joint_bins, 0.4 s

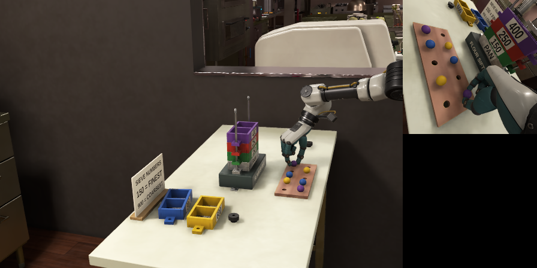R joints 14 53 52 88 -63 -72, 383 -591 787, 1 0 -100, 87 50 1, 7, tips 15 32 124, 15 65 125, 6 43 72, -10 40 64, -21 39 58. Torso joints 394. Base. Camera 485 908 1375, 14 -94 -31, -99 -13 -5

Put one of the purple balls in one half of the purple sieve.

120 135 144 131 129 140 0 128 129 127 129 127 128 128 128 124 128 128 125 128 129 125 128 128 128 128
